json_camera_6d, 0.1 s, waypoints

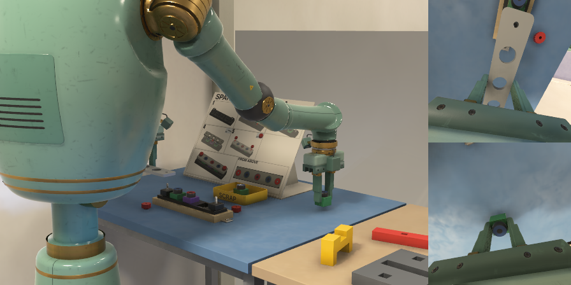R 291 144 1706, 1 98 18, 79 -12 60, 31. L -200 68 1840, 0 98 18, -72 12 -68, 45. Base. Camera 496, -1 -98 -18
{"right": {"position": [0.291, 0.144, 1.706], "rotation": [-0.609, -0.136, 0.782, 0.793, -0.120, 0.597], "gripper": 0.031}, "left": {"position": [-0.200, 0.068, 1.840], "rotation": [0.692, 0.128, -0.711, -0.722, 0.122, -0.681], "gripper": 0.045}, "base": [0.000, 0.000, 0.000]}

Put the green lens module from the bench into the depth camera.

{"right": {"position": [0.280, 0.106, 1.699], "rotation": [-0.615, -0.134, 0.777, 0.788, -0.117, 0.604], "gripper": 0.000}, "left": {"position": [-0.199, 0.068, 1.840], "rotation": [0.699, 0.125, -0.704, -0.715, 0.130, -0.687], "gripper": 0.035}, "base": [0.000, 0.000, 0.000]}
